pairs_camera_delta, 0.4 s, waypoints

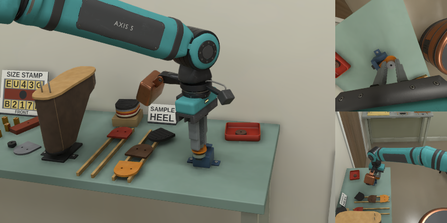R 72 70 972, 7 91 40, -54 37 -75, 21. Camera 534, -7 -91 -40

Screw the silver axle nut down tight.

position x=+0 y=+0 z=+0 rotation rx=+4.0 ry=+53.8 rz=+24.1 grip=-20
